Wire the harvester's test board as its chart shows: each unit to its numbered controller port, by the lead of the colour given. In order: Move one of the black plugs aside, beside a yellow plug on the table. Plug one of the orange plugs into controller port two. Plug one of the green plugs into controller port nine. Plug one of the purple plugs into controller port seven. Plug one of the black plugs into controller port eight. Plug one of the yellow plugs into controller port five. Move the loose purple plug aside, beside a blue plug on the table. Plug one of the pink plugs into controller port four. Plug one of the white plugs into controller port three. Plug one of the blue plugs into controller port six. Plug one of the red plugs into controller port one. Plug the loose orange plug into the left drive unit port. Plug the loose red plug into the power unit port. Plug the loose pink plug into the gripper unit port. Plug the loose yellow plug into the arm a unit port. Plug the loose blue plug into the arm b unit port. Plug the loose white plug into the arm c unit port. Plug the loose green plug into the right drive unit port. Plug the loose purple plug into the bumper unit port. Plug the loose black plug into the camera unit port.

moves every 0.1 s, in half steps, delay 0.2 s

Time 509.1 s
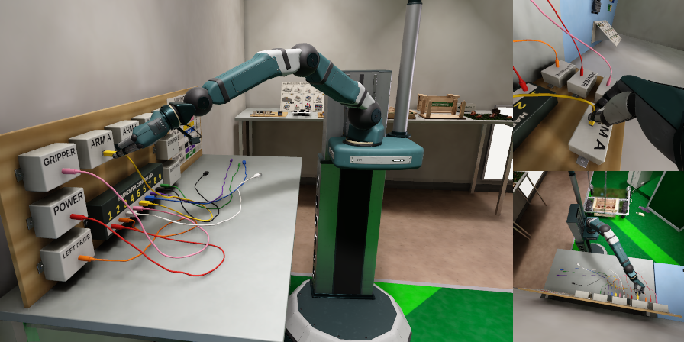C518 R414556461414549514484500401000t515539626i516557627m506543575e534503527

Rm500500497
R496500502t501519493m500500497
R492500501m500500497
R486500504500502500500m500500497
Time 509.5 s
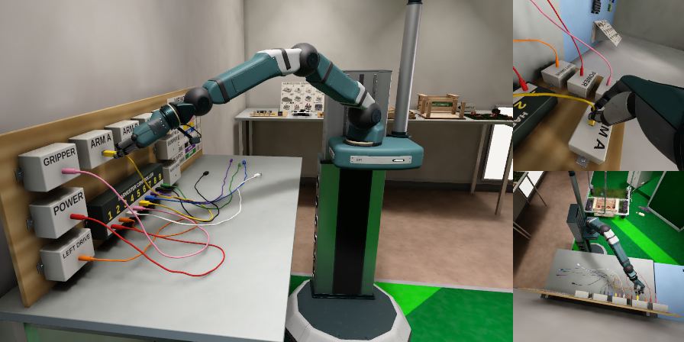C518 R414556461414549514484500401000t516540625i518555626m506543571e534503527

R481502507
R478502513500502500500m500500497
R476504519500504500500
R476504522m500500497
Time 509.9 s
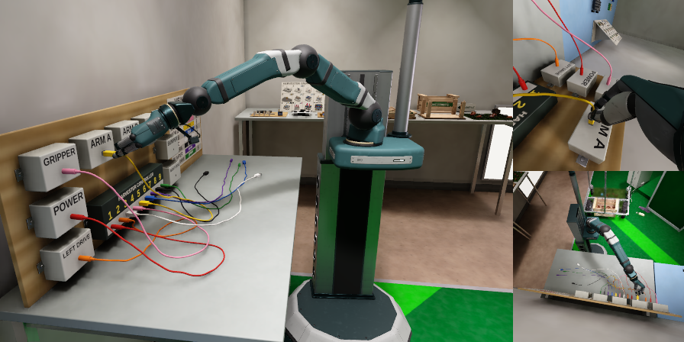C518 R413556461414549514483500401000t517540625i519555626m506543568e533504527

R483504517
R481506513m500501498
R481508510
R479506506
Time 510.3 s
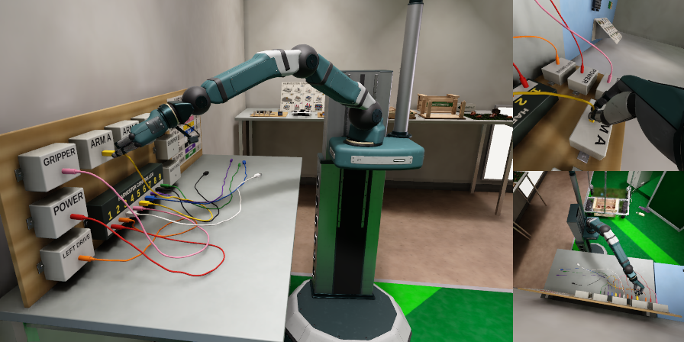C518 R412556463414549515482500402000t516541625i519556627m506543565e533504528

R478504504m500501499
R481500507
R481498510
R482502508
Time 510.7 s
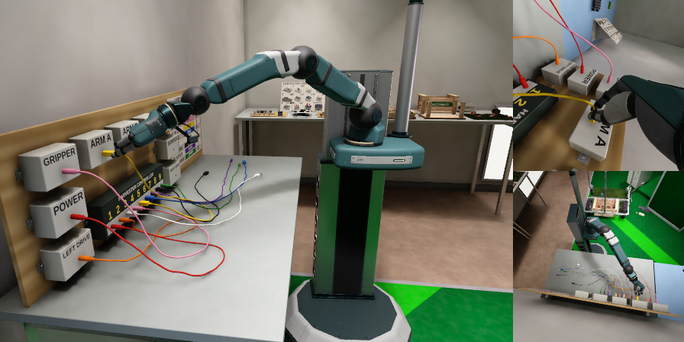C518 R412556462415550515482500402000t516541625i519556627m506545564e532505527

R481504507
hold
hold
R492504503500500500500
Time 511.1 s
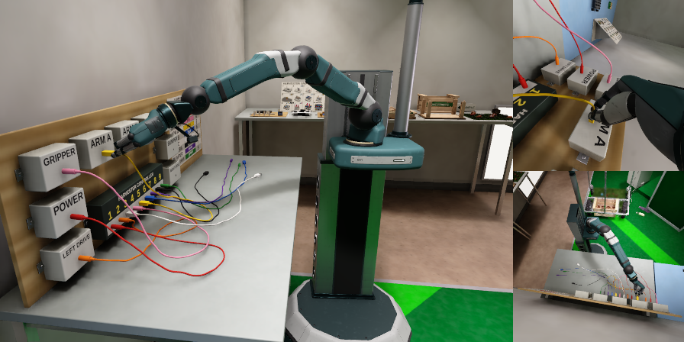C518 R412556462415550515482500402000t516541625i519556627m506545563e532505527

R501502498
R504502498
R504502498500500500500
R504502498
